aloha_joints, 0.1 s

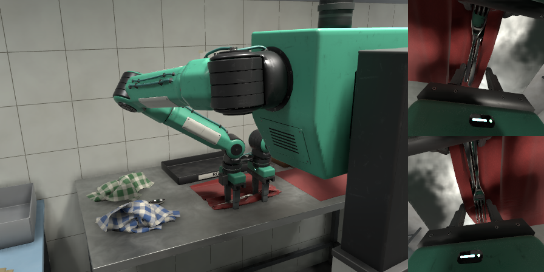R joints 69 30 -109 114 58 -72 8, 410 -84 14, 3 0 -100, 100 -8 3, 49. L joints 84 15 -126 109 67 -58 8, 418 33 14, 3 -1 -100, -100 9 -3, 49. Torso joints 781. Base. Camera -508 642 567, 85 -46 -27, -48 -87 -3
[1.460, 0.269, -2.194, 1.910, 1.170, -1.007, 0.145, 0.44, 1.204, 0.519, -1.911, 1.995, 1.008, -1.263, 0.139, 0.45, 0.781, 0.000, 0.000, 0.000]

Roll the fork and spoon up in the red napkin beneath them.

[1.460, 0.270, -2.194, 1.909, 1.171, -1.006, 0.143, 0.43, 1.204, 0.520, -1.911, 1.995, 1.009, -1.263, 0.139, 0.44, 0.781, 0.000, 0.000, 0.000]
